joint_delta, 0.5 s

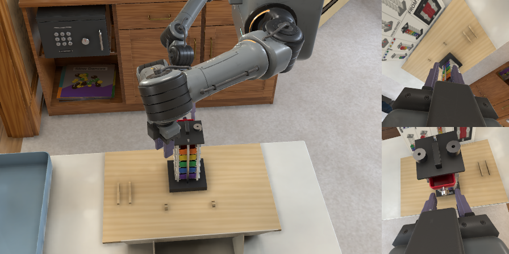R joints 13 44 -60 121 -47 -28 32, 239 -18 214, 0 64 -77, 100 0 0, 47. L joints 101 39 -129 130 -59 -14 -151, 318 195 300, 0 0 -100, 55 -83 0, 32. Torso joints 677. Base. Camera 352 1223 1449, -8 -69 -72, -100 9 1

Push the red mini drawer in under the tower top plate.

R505471492491496479506487 L500501500500500500499500 B500500500
